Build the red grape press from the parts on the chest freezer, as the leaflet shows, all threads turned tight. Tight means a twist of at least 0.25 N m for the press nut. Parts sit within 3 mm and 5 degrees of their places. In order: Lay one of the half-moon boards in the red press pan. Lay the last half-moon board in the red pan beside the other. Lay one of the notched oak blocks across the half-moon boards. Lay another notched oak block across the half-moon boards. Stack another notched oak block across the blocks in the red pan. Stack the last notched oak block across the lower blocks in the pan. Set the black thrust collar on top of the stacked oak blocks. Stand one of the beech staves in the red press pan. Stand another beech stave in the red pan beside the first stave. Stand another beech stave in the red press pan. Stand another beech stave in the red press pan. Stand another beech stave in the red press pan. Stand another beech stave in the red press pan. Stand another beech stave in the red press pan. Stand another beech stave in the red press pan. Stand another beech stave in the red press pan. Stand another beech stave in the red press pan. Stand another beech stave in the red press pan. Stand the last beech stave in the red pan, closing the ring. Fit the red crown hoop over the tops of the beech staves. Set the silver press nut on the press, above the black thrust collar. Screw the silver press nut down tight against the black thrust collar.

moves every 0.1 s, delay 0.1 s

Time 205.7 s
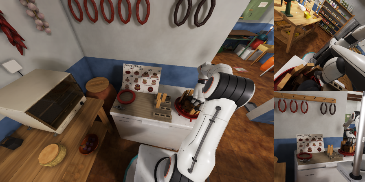C546 R618656353498600498481497402013t521548676i533582678m509582678r486561579l469560572e572557304 E512546

R496481500500496500500t500488500i500513500m500514500r500499505l500498505
R489475502500488500500t500491500r500495507l501497508
R483475504500479500500r500498508l500499505
R477481506500472499500r500500506l500500504
R473488507500467499500r500501505l501500502
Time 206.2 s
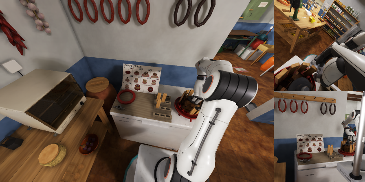C546 R614647354498600498499498400038t521537676i533596678m509596678r486557587l469556579e567552300 E512546

R471495508500465499500r500500503l501500502
R472498508500466500500r500500503l501500502
R472500508500465500500r500500502l500500502
R473500507500466500500
R473501507500466500500l501499501
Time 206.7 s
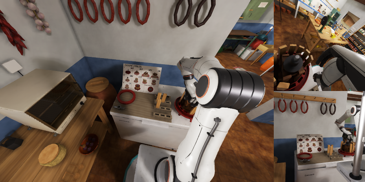C546 R600644359500600498560498420039t521536676i533596678m509596678r486558593l469557583e553543290 E512546

R473501507501465500500l501499501
R473501506501466500500
R473501506501466500500
R473501507501466500500
R474501507501466501500
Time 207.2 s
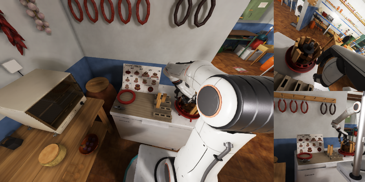C546 R585645363502600498596498473039t521536676i533596678m509597678r486557594l470556584e545537275 E512546

R474501507501466501500
R474501507501467501500
R474501507501466501500
R475501507501466501500
R475501507501466501500
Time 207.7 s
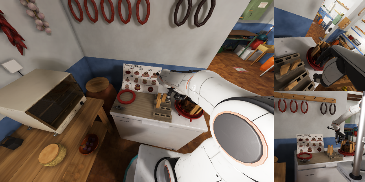C546 R571647368502600499593499538039t521536676i533596678m509597678r486557594l470556584e543534260 E512546

R474501507501466501500
R475502507501466502500
R476504508501467502500
R479506507501470502500
R482506506501474502500
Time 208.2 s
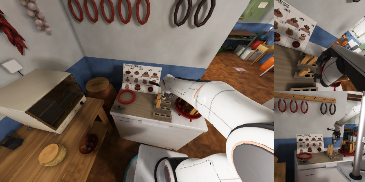C546 R556649372502600499551500586039t521536676i533596678m509597678r486557594l470556584e544534251 E512546

R488507505501481501500
R493509504501488501500
R496509502501494502500
R500504500501498502500
R501500500500500501500
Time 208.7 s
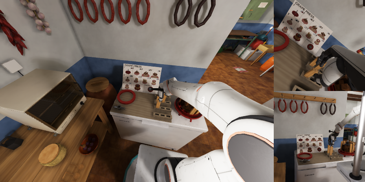C546 R549653374501600500520500598039t521536676i533596678m509597678r486557594l470556584e544534253 E512546

R501499500
Rm500498499
R501504499t500505500i500494500m500493499
R501511499t500511500i500488500m500488500
R501517499t500511500i500488500m500489500
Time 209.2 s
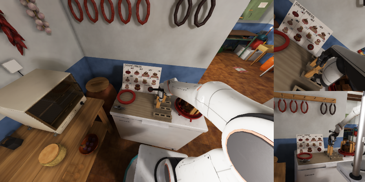C546 R549654375500600500520500598036t521537676i534595678m509594678r486557594l470556584e544534254 E512546

R501519499t500510500m500490500
R501515499t500508500i500494500
R500509499t500502500
R500504500t501505498i499497499m500497498r500500499
Rt502517494i498492497m499492496r500500496l500500497
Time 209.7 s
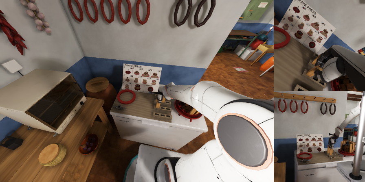C546 R549662374500600500520500598011t521549677i534582679m509581678r486557594l470556584e544534260 E512546

R501500499t503525490i498489495m499489494l501500496
Rt502522492i498490496m499490495r500500496l501501496
Rt502522492i498489496m499489495r500500496l501501496
Rt502523492i498488496m499488495r500500496
Rr500501496l500501497
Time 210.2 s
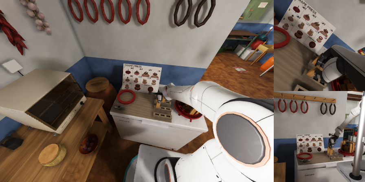C546 R549663374500600500520500598008t521551676i533581678m509580677r486557588l470557579e544534260 E512546

Rr500501496l500501497
hold
Rt502522492i498489496m499489495r499501496l500501497
Rt502521493i498490496l500501497
Rt502520493m500490495r499501497
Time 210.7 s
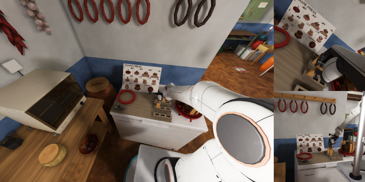C546 R549663374500600500520500598008t521551676i534581678m509580677r486558583l470558575e544534260 E512546

Rm500490496r500502498l500501499
R500494499l500501499
R500486499
R502474499
R504464499500501500500
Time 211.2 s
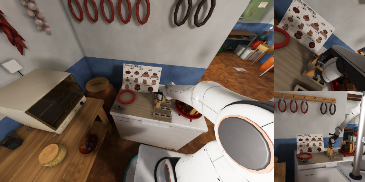C546 R549660374500600500520500598008t521551676i533580678m509580678r486560580l469560572e544534258 E512546

R514463496500504500500
R528471491499507500500t502519494i498491497r499501499
R543481487499510501500
R553489484500514501500
R559493482500515499500m499491496
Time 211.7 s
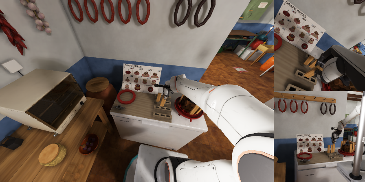C546 R561645371499600500530500595009t521551676i533581678m509580678r485561579l469560572e543534247 E512546

R561494482500516499500t502518494
R561493482500516499500
R560494482500515498500
R556497483500514498500
R547503486500513498500
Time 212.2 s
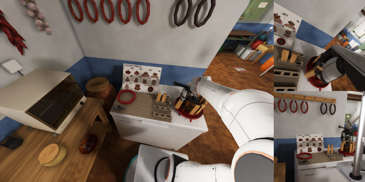C546 R592641362498600502555499583009t521551676i533581678m509580678r485561579l468560572e540534245 E512546

R534510490499509498500
R519515494499505498500
R508513497
R502506498
Rt501517495i499491497
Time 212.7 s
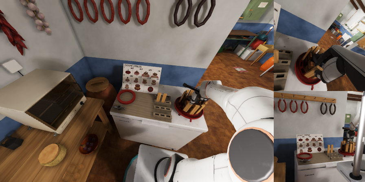C546 R607646358499600502566499575009t521551676i533581678m509580678r485561579l468560572e542534250 E512546

hold
R500500499500500499500
R502501499
R504502499t501516494i498492497
R505502499t501516495m499492496
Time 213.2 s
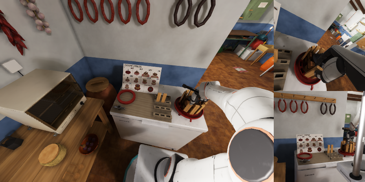C546 R607647358501600502566498575009t521550676i534581678m509580678r485561579l468560572e542534250 E512546

R504502499500499500500
Rt501517495m499491496
R501501500
R500501500
R500502500
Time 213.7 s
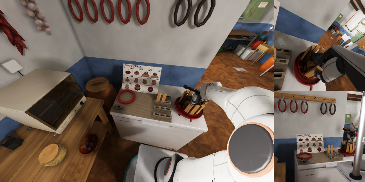C546 R609648358501600502566498575009t521550676i533581678m508580678r485561579l468560572e543534251 E512546

R500502499
R500503499
R500503499
R500502500
R500502500
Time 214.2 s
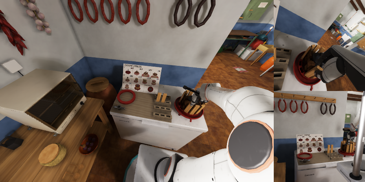C546 R609649358501600502566498575009t521550676i533581678m508580678r485561579l468560572e544534252 E512546

R499503500
R498504500500499499500
R498504501499498498500
R498504500
R499504500
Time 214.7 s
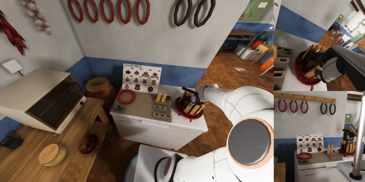C546 R608651358502600501565498576009t521550676i533581678m508580678r485561579l468560572e544534253 E512546

R500505500
R500505500
R500505499t501516495m500492497
R500505499
R500505500
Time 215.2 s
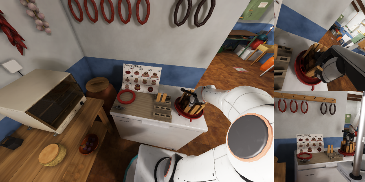C546 R608654358502600501564498577009t521550676i533581678m509580678r485561579l468560572e545534255 E512546

R499505500
hold
R500499500
R500499499500500500500
R500500499
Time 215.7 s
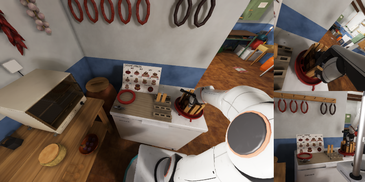C546 R608656359503600501564498577009t521550676i533581678m509580678r485561579l468560572e546534256 E512546

hold
hold
Rt501515495i499493498m499492496
Rt501513496i499494498
R500499499t500506498i500497499m500497498
Rt500499500i500500499m501500500
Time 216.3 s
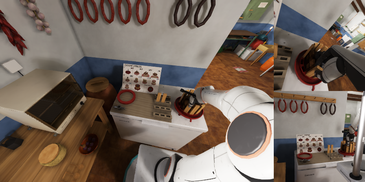C546 R608656358503600501564498577009t521550676i533581678m509580678r485561579l468560572e545534255 E512546

Ri500501500m500501500
Rt500499500i500502500m500502500
Rt500499500i500503500m500503500
Rt500496500i500504500m500504500
R499493500500499500500t500490500i500510500m500511500r500498506l501498505
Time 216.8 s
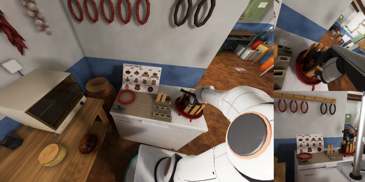C546 R608655358503600501564498577014t521548676i534583678m509583678r485561579l468560572e545534255 E512546

R496484502t501489500i500512500m500512500r500498505l501496507
R485481511500495500500t501493500r500497510l501497509
R472485521499491500500r500499506l500499505
R460491531499487501500t500499500r500500505l500501504
R452497536500484501500r500500503l501500502
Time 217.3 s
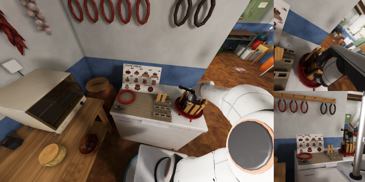C546 R602649363503600501559498581037t521537676i534596678m509596678r485558589l469556581e544534253 E512546

R449501538500483501500r500500503l501500502
R447502539500483502500
R450503537500483502500r500499502l501499501
R454505534501485502500l501499501
R467510525501489502500
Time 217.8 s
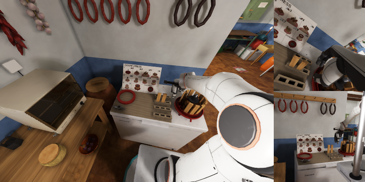C546 R575649383503600499531500595038t521537676i534596678m509596678r486558593l469556584e546535263 E512546

R481514514501494502500
R491512505501497502500
R497505501
hold
hold
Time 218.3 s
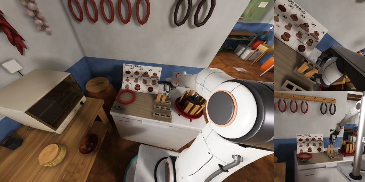C546 R565654391501600499520500598038t521537676i534596678m509596678r486557594l470555584e547536270 E512546

R500506499t500503501i500498501m500496500
R500514500500500501500t500509501i500492501m500490500
R500519500t500512500i500489500m500488500
R500519500t500513500i500486500m500488500
R500513499t500505498i500496499m500498499
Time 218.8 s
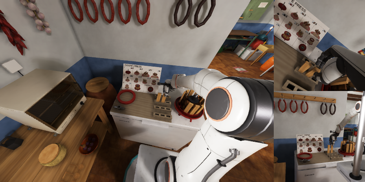C546 R565659391500600499520501598023t521544677i534589679m509587678r486557594l470555584e548537274 E512546

R500507499t501515495i499492497m499493496r500501497l500501497
R501502499t502524491i498489496m499489495r500500496l501500496
Rt503528490i497486495m499486494r500500496l501501496
Rt504530488i497485494m499485493r500500496l501501496
Rt504530488i497485494m499485493r500501496
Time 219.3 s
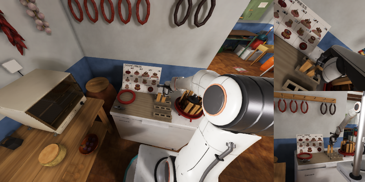C546 R565663391500600500520500598008t521552675i533582678m509582677r486557590l470556581e548537276 E512546

Rt503529489r500501496l501501497
Rt503528489i498486495m499486494r500501496l500501497
Rt503527490m499487494r500501496l500501497
Rt503525490i498487495r500501496l500501497
Rt503524491i498488496r500501497l500501497
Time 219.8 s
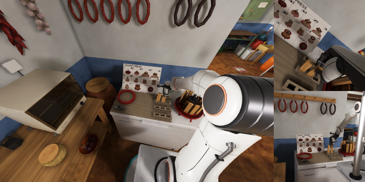C546 R565663391500600500520500598008t521553676i533582677m509582677r486558584l470558576e548537276 E512546

Rm499488495r500501497
Rt502523492r499502498
hold
R500499499t502522492i498489496m500489495r499502499
R500490498t502521492
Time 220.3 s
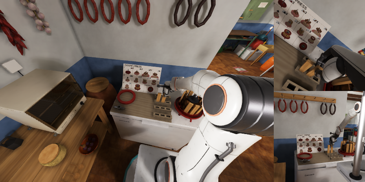C546 R565663391500600500520500598008t521552676i533582678m508582677r486560580l469559573e548537276 E512546

R501478498
R502463498500501500500
R504457497500503501500
R512462490500511501500
R523474484500519500500
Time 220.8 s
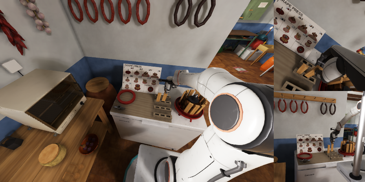C546 R567648390499600500524500597008t521552676i533582678m509582677r485561580l469559573e547535268 E512546

R529488480500524500500
R531496480500526500500
R533500478500527499500
R537500475500531499500
R541500473500535499500
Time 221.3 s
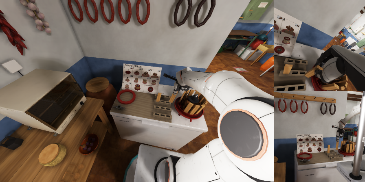C546 R583643380499600502565499576008t521552676i533582678m509582677r485561580l469559573e545534259 E512546

R541501473499535498500
R535503478499529498500
R524508485499520498500
R514511491499511499500
R506508496499505499500
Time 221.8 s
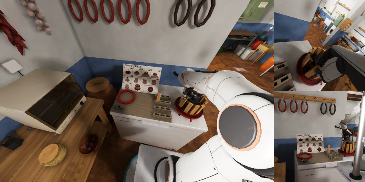C546 R600645369500600503594499534008t521552676i533582678m509582677r485561580l469559573e546534261 E512546

hold
R499500499
R499500499499500499500
R500500499
hold
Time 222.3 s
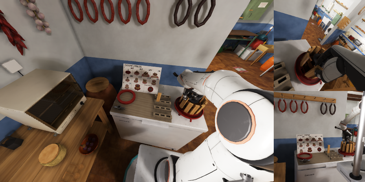C546 R601647368502600501595498531008t521552676i533582678m509582677r485561580l469559573e546535263 E512546

R501499498
R502500497
R503502496
R503502495500499500500
R503502496
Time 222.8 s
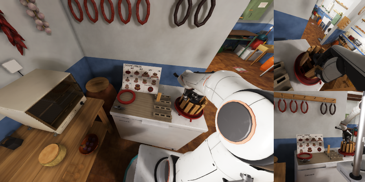C546 R602647367502600501595498532008t521552676i533582678m509582677r485561580l469559573e546535263 E512546

hold
R500501499
R500501499
R500502499
R500502500
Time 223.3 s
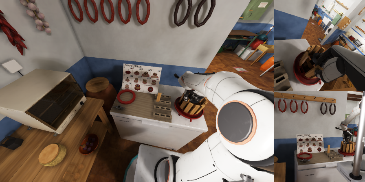C546 R602648366502600501595498532008t521552676i533582678m509582677r485561580l469559573e547535263 E512546

R500502500
R500502500
R500502499
R500502499
R500503500
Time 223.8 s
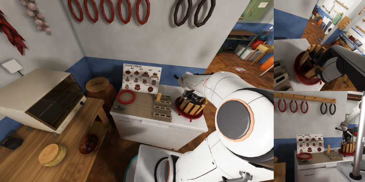C546 R602650366502600501595498532008t521552676i533582678m509582677r485561580l469559573e547535264 E512546

R499504501499499500500t502520493
R499504502498498500500
R500504501
R500505499
R500506499
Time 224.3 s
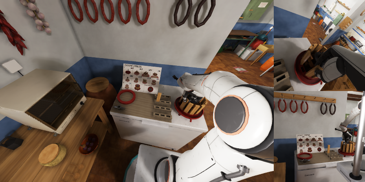C546 R602653367502600499594499534008t521552676i533582678m509582677r485561580l469559573e547535266 E512546

R500505499
R500505500
R500504500
R500505499
R500504499
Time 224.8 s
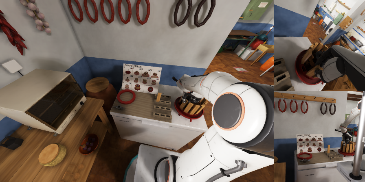C546 R602655367502600500594499534008t521552676i533582678m509582677r485561580l469559573e548535268 E512546

hold
R500499499
hold
hold
hold
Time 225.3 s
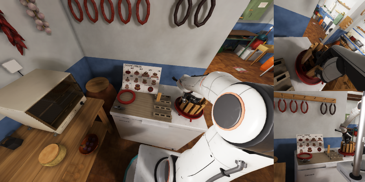C546 R602655367502600500594499534009t521551676i533582678m509582677r485561580l469559573e548536268 E512546

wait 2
Rt501511496i499494498m499494497
R500499499t500501500i500499500m500499500
Rt500499500i500501500m500501500
R500499499t500499500i500502500m500502500
Rt500499500i500502500m500502500
R500498499t500498500i500503500m500503500
R500491499t500491500i500508500m500508500r500499502l501498503
R498482500500499500500t500488500i500511500m500511500r500497509l500499505
R491473504500494500500m500509500r500499507l501496506
R482469508500489500500r500499504l501498507
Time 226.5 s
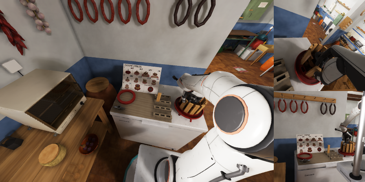C546 R601652367502600500594498534028t521542676i533591678m509591677r486559583l469557575e547535265 E512546

R468477516500481500500r500500503l501499506
R456489522500474501500m500501500
R450500527500470501500r500500503l501500503
R448506528500468501500r500500503
R447511528500468502500r500500503
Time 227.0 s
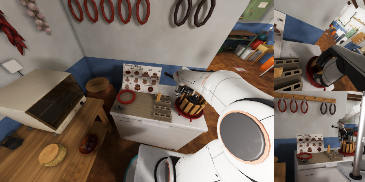C546 R583643377502600500574499567038t521537676i534596678m509596677r486558590l469556583e545534259 E512546

R448512527501469502500
R454513525501472502500r500499502
R461515521501476503500
R473516514501483503500
R485515507502491502500
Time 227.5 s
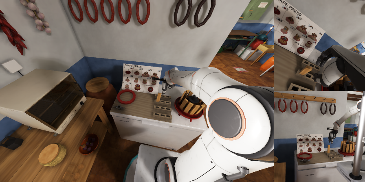C546 R557649391501600499529501596038t521537676i534596678m509596678r486557593l470555585e545535268 E512546

R494509502
R498504500501499502500
hold
hold
R501507498t500501500i500498500m500498500
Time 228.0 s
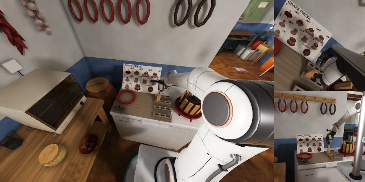C546 R553654394500600500520500598038t521537676i534596678m509596678r486557594l470555585e545536271 E512546

R502514499500500500500t500507500i500492500m500492500
R501519499t500510500i500489500m500489500
R500518499t500510500i500489500m500489500
R500513499t500509500i500495500m500494500
R501506499t500507500i500495500m500495500
